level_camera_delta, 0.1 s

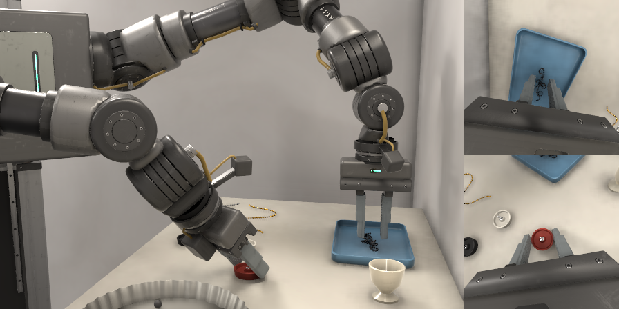R 21 279 693, 51 74 44, 65 0 -76, 44. L 234 265 796, 0 100 -1, -98 0 21, 26. Camera 298, 0 17 99, 100 1 0

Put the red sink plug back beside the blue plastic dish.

R500500500500500500497 L495473498
